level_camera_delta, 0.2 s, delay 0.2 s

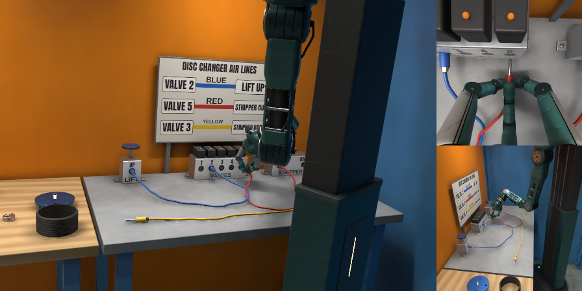R 148 454 1502, -14 93 34, 98 18 -8, 11, tips 0 -15 152, 13 7 153, 10 -6 134. Base. Camera 1356, 2 24 97, 100 -8 0

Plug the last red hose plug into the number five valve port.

R496500510499497500489t500508496i490494495m500500500 B500500500
